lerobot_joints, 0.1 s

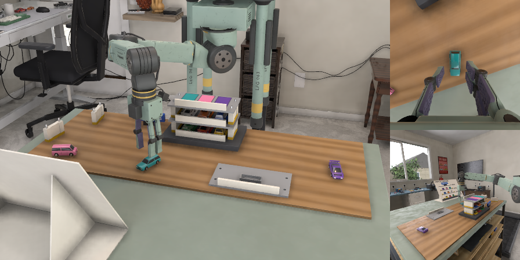R joints 55 100 -80 93 -80 99 -117, 751 -74 73, 0 0 -100, 40 92 0, 48. Torso joints 620. Base. Camera 1725 356 646, -86 -26 -45, -28 96 -1
{"j1.pos": 55.4, "j2.pos": 99.9, "j3.pos": -80.2, "j4.pos": 93.2, "j5.pos": -79.7, "j6.pos": 99.2, "j7.pos": -117.0, "grip.pos": 40, "t1.pos": 619.6, "forward.pos": 0.0, "left.pos": 0.0, "turn_left.pos": 0.0}

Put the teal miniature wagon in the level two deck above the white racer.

{"j1.pos": 55.7, "j2.pos": 98.6, "j3.pos": -81.5, "j4.pos": 94.1, "j5.pos": -81.0, "j6.pos": 97.9, "j7.pos": -116.6, "grip.pos": 40, "t1.pos": 619.6, "forward.pos": -0.1, "left.pos": -0.1, "turn_left.pos": 0.0}
